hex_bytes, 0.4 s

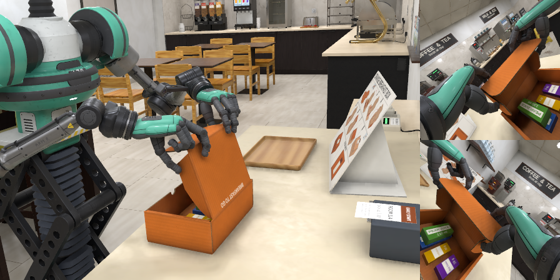R -58 302 895, 50 86 6, 86 -51 11, 55, tips 13 12 125, 24 84 125, 6 79 125, -9 41 62, -21 40 58. L 18 296 1056, 27 85 -46, -42 53 74, 56, tips 14 -12 125, 23 -83 125, 6 -82 126, -10 -40 67, -22 -39 60. Base. Camera 495, -2 28 96, 100 5 0

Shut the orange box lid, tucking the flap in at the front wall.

7EC8277707F38047EC7618008008008008008008008008008008008008008008007F88038098048078146DF7F67FB7FE80F7ED80A7FF80F809800800800800800800800800800
